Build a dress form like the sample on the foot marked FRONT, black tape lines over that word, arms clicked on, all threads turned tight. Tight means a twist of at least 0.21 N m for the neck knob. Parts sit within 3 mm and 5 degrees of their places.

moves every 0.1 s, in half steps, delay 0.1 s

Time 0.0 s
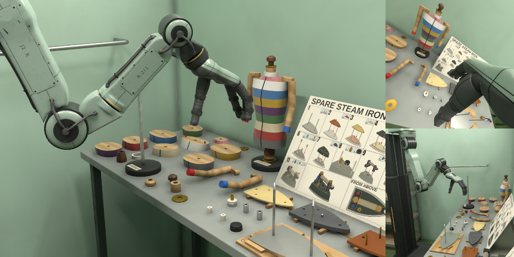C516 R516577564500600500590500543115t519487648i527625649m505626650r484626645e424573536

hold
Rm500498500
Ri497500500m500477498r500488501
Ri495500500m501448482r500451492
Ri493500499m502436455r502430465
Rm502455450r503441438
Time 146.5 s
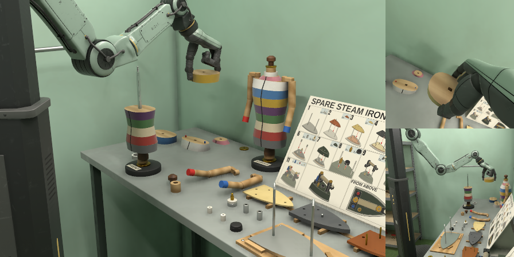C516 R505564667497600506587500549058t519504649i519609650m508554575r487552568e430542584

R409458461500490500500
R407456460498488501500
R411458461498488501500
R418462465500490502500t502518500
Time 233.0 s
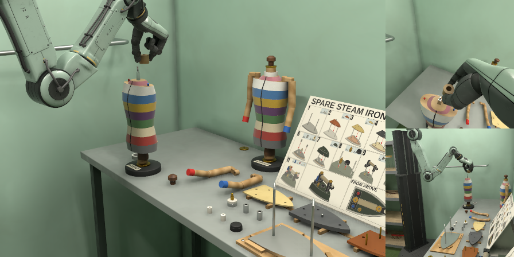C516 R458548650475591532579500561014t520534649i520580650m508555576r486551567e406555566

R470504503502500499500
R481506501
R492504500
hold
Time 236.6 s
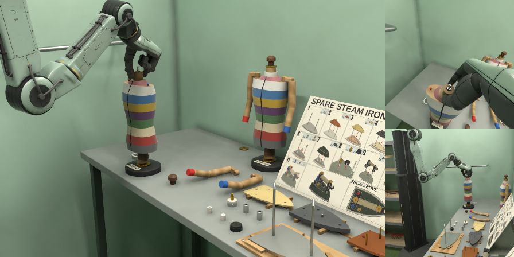C516 R455561650475591533579499561021t520529649i520585650m508554577r486551568e397557558

Ri500503500m500498509r500499507
Rm500499508r500499507
Rm500500505r500499506
Rr500499504
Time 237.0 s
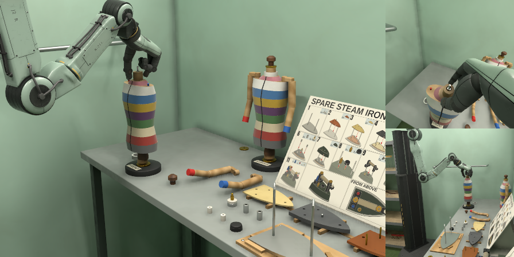C516 R455561650475591533579499561026t520525649i520588650m508552587r486550576e397557558

Rm500500502r500499502
Rr500499501
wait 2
R500464502t500497500i500503500
R496430509497498497500t500493500i500506500
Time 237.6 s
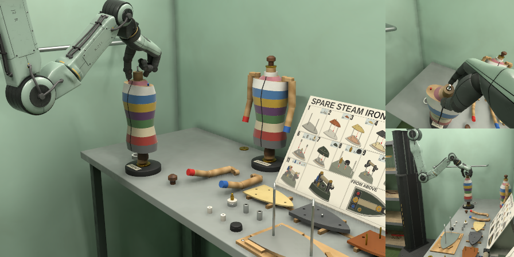C516 R455561650475591533579500561026t520525649i520588650m508552589r486548579e398557560

R480432538491498494500t500493500i500507500
R467460568486496490500
R464502586479496485500i500502500
R468540589476496480500
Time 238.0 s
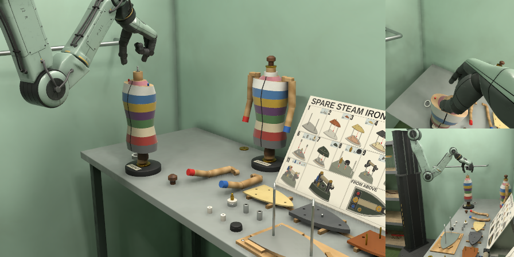C516 R450550663482596522577500563037t520518649i520595650m508552589r486548579e404554574

R476564581475496477500
R487576571473496477500
R491586560477498478500
R492596549481498479500
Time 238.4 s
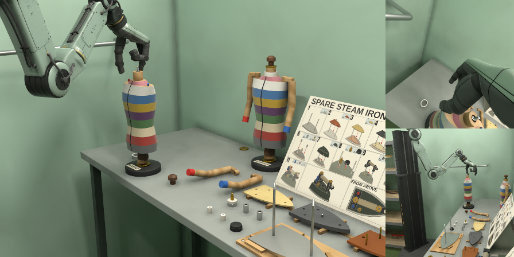C516 R446567678498600502576501565037t520517649i520595650m508552589r486548579e401551584

R491604537483500484500
R489606526489500487500
R492606515492500490500
R494608507494502492500
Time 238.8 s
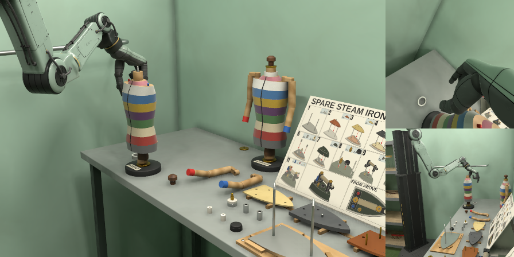C516 R445587684507599491576501565037t520517649i520595650m508552589r486548579e398551586

R496610499496502493500
R498610493497500495500
R500610490497500495500
R503608486497500495500
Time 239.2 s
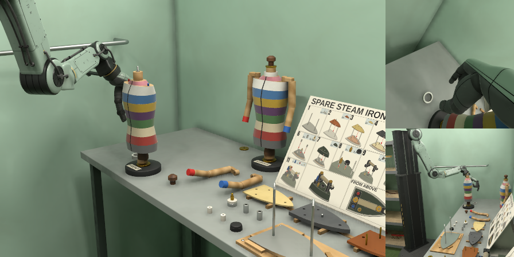C516 R444611684511598486576501565037t520517649i520595650m508552589r486548579e396551586

R503600486
R503588486500500498500
R504568491
R503550495
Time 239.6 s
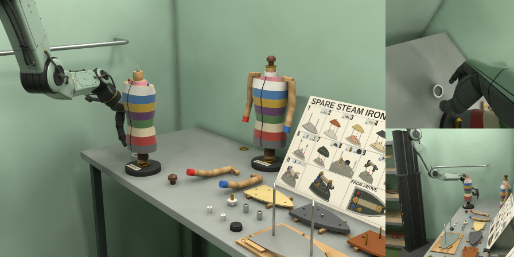C516 R445633681514598484576500565037t520517649i520595650m508552589r486548579e397550588

R501526496500500500500
hold
R500500498
hold
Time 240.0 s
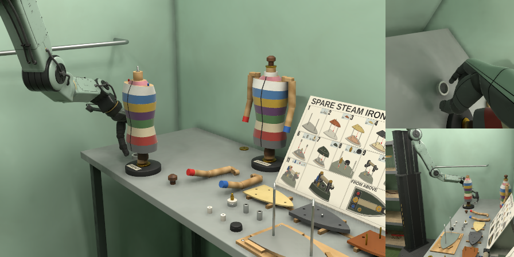C516 R445636681514598484576500565037t520517649i520595650m508552589r486548579e397550589

hold
hold
hold
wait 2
R502504509
